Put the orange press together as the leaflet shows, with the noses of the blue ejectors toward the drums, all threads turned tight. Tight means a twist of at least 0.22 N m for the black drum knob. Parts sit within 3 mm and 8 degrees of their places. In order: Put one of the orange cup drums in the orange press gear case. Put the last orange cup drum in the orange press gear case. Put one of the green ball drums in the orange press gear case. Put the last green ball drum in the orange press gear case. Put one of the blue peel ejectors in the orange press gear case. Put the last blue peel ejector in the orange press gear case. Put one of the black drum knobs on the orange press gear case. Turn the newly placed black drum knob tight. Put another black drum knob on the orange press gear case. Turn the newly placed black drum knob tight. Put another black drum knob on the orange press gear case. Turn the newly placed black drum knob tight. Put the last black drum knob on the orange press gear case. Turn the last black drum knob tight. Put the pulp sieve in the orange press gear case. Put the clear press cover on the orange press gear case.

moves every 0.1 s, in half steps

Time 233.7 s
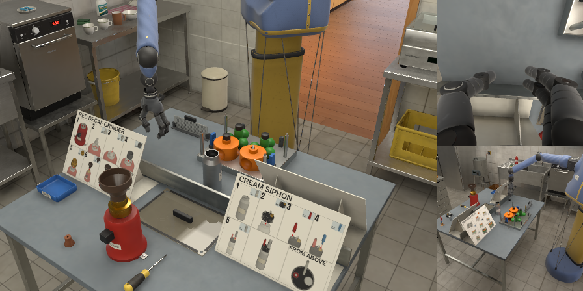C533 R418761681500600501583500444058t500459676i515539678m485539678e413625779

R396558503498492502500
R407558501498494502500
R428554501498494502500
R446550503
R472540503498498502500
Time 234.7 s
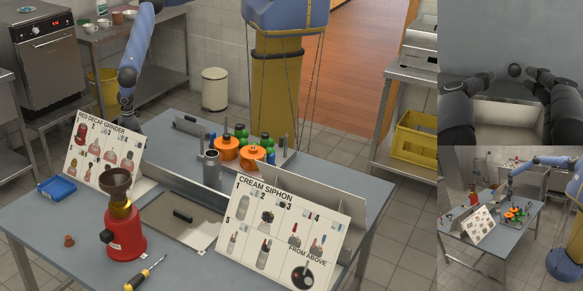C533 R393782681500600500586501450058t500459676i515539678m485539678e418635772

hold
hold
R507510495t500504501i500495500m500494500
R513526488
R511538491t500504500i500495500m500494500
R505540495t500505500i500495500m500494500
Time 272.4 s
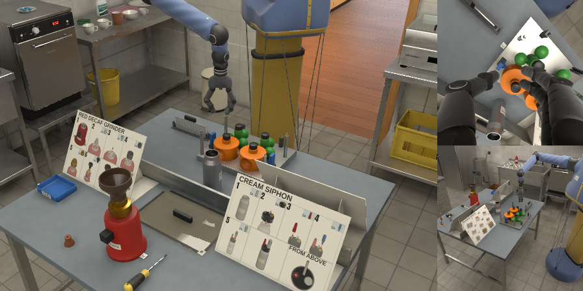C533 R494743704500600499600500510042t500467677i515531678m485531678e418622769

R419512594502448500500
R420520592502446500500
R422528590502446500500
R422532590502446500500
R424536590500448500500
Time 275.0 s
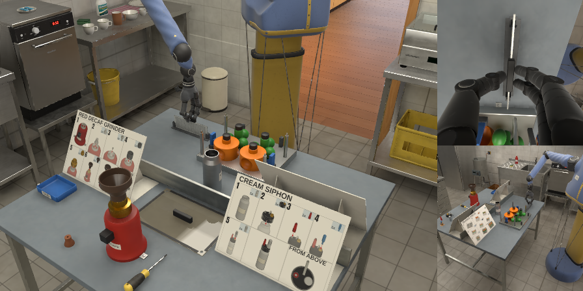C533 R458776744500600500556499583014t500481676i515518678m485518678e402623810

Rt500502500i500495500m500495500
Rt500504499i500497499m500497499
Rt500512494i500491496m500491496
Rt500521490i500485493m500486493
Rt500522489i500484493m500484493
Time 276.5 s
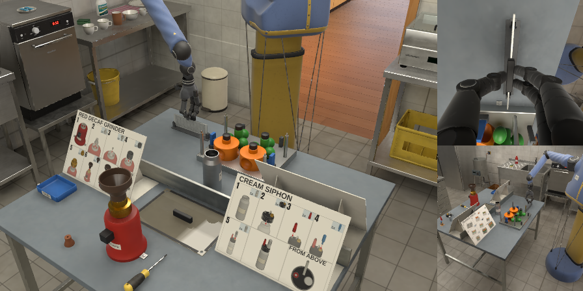C533 R458772744500600500557499582008t500484676i515515678m485514678e402622813

R504446502
R510432503
R525418505e498496531
R556416513e500502516
R589424519
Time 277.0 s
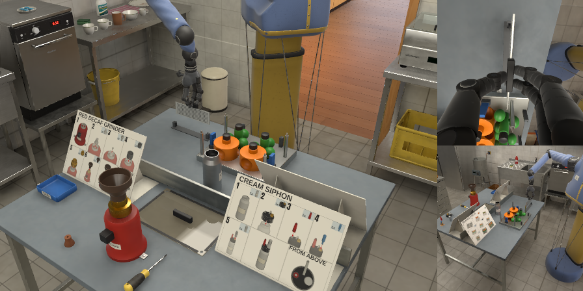C533 R463754746500600500557500583008t500484676i515515678m485515678e400620820

R614444523502500500500
R626468525
R632484522504500500500
R633490514
R627494497e545518370
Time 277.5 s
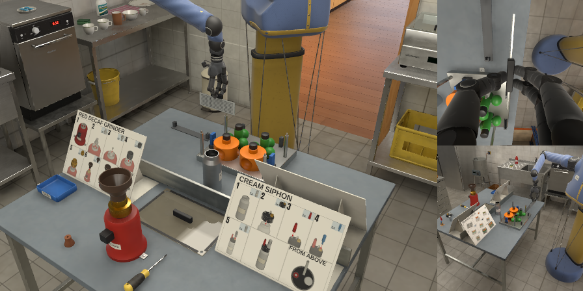C533 R492746751500600501557499582008t500484676i515515678m485515678e406623796

R623492481e556512362
R614490460
R608490443
R600492424502500498500
R592492408e573504401
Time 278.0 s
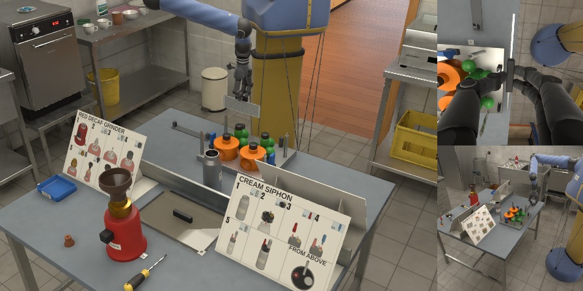C533 R526744738501600502557498582008t500484676i515515678m485515678e426627759

R583494403e572498411
R577498404e571502421
R565508420500500498500e561492436
R553516437e554484447
R531518460e536490467
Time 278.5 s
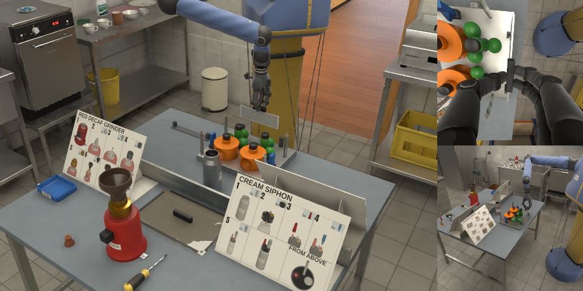C533 R544746716501600503557496582008t500484676i515515678m485515678e445625736

R514522484
R504516498
hold
R500498504500500500500
hold
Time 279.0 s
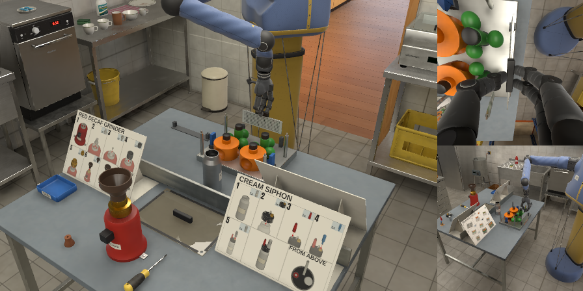C533 R547750712502600503557496582008t500484676i515515678m485515678e448626734

hold
R502500504498500498500
R503504506496500497500
R501506508496500497500
R503506508495500495500
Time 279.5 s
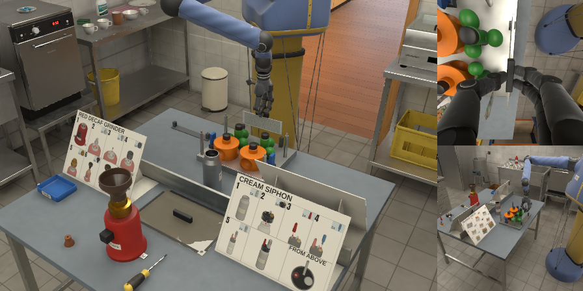C533 R547752712504600501557497582008t500484676i515515678m485515678e446627735

R503506506
R502506502
R502508502
R500508504
R497504506
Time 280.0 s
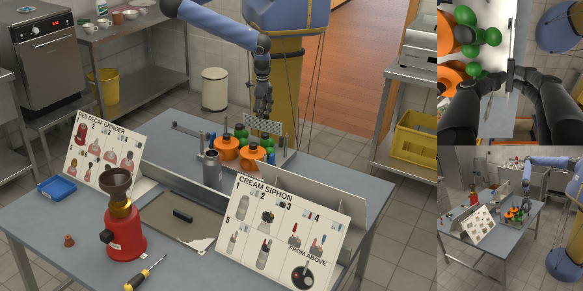C533 R547755713505600500556497582008t500484676i515515678m485515678e445629737

R495500507500500502500
R498502504502500504500
R504506502502500504500
R506508499502500504500
R508506499502500504500
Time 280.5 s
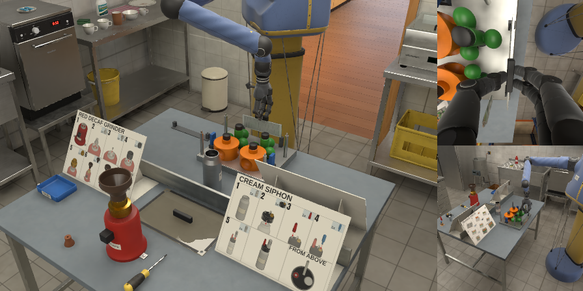C533 R547757713503600502556497582008t500484676i515515678m485515678e447630735

R506504499502500504500
R504506500
R502508502
R502508504
R502506504
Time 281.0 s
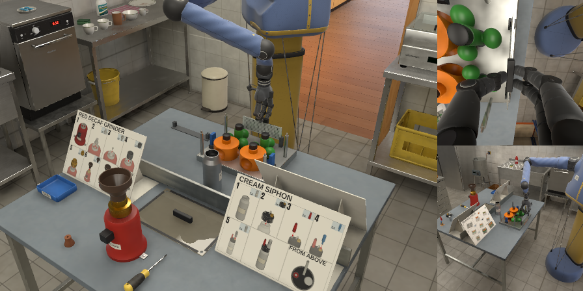C533 R548760713502600503557497582008t500484676i515515678m485515678e450631733

R502508502
R500508502
R500508502
R502506502
R502506504
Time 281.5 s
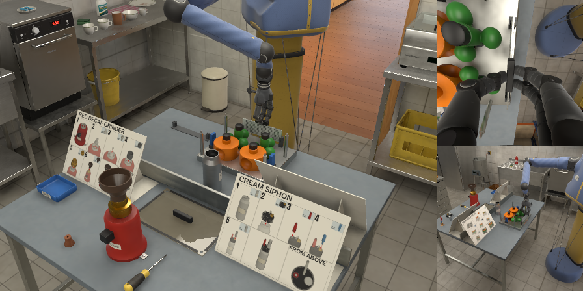C533 R548763713502600503557497582008t500484676i515515678m485515678e450633733

R502508504t500520491i500482492
R502508502
R500508502
R500506502
R500508504
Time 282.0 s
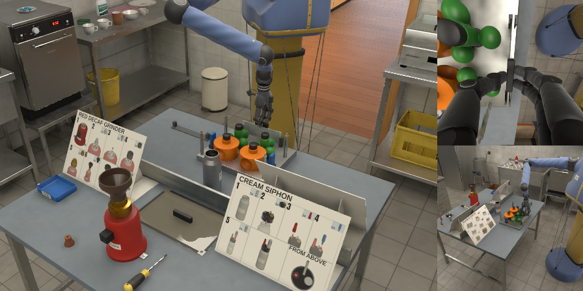C533 R548766712502600503557497582008t500484676i515515678m485515678e451635733

R502508504
R502508502
R500506502e500500500
R500506502
R500506502
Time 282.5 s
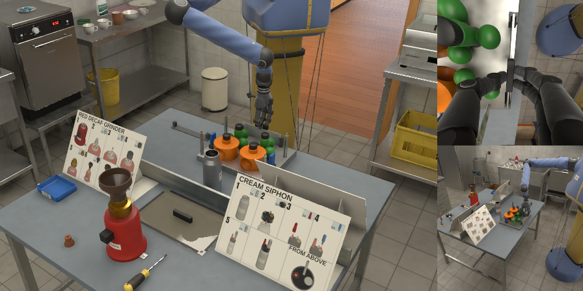C533 R548769713502600503556497582008t500484676i515515678m485515678e451635732

R500496504
hold
hold
R502496502
hold
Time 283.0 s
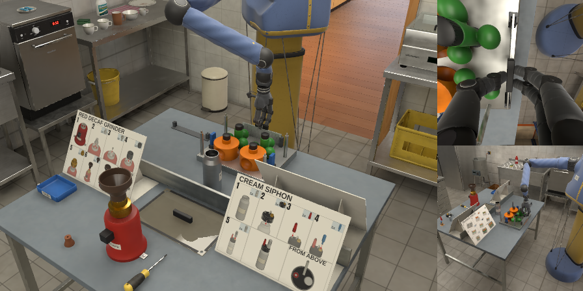C533 R548769713502600503557497582008t500484676i515514678m485514678e451635733

hold
Rt500511496i500490496m500491497
Rt500501500i500499500m500499500
Rt500499500i500501500m500501500
Rt500498500i500502500m500503500
R500496502t500497499i500503499m500503499
R500492502t500493500i500508500m500507500
R502480504t500485500i500515500m500514500
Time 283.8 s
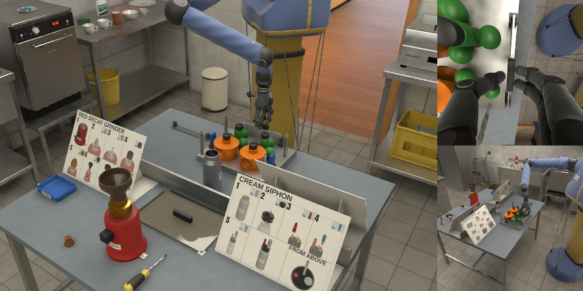C533 R548768713502600503557497582017t500479676i515519678m485519678e451635733

R502466504t500488500i500513500
R502448502t500492500i500508500
R502436502
R504440503
R502448504
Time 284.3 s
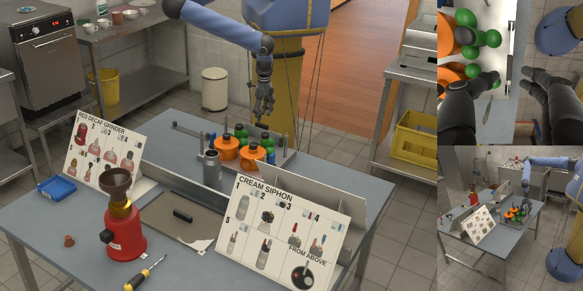C533 R548754713502600502556497583041t500467676i515531678m485531678e449629734

R502460502e494478503
R502474502
R502486502
hold
hold
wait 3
